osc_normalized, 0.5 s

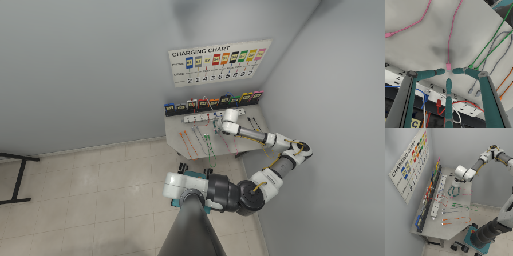R 454 -98 59, 10 13 -99, -38 92 8, 24, tips 0 -18 199, 16 9 199, -16 9 199. Base. Camera 37 3 1080, 35 8 -93, 20 -98 0

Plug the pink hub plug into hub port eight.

[0.010, -0.001, -0.252, 0.000, 0.000, 0.000, 0.72, 0.000, 0.000, 0.000, 0.000, 0.000, 0.000, 0.000, 0.000, 0.000, 0.000, 0.000, 0.000]
